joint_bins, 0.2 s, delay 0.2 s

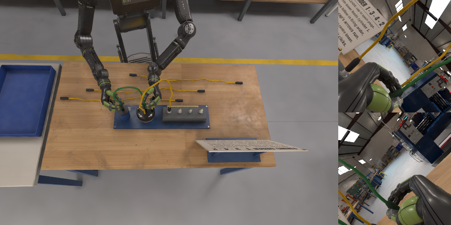R joints 13 26 -13 93 -9 -12 124, 625 -240 172, 73 68 -3, 68 -73 4, 11, tips 15 33 125, 23 58 125, 7 60 125, -10 43 56, -22 42 51. L joints 59 5 -88 64 135 44 18, 661 -114 175, 56 -83 -3, -83 -56 -8, 11, tips 15 -32 125, 23 -58 125, 6 -58 126, -10 -43 56, -22 -41 51. Torso joints 465. Base. Camera 1077 -180 1111, -34 17 -93, 31 95 6

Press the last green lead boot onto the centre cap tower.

128 128 128 128 128 128 128 0 128 128 128 128 128 128 128 128 128 128 128 128 128 128 128 128 128 128 128 128 128 128 0 128 128 128 128 129 128 128 127 129 128 128 128 128 128 128 128 128 128 128
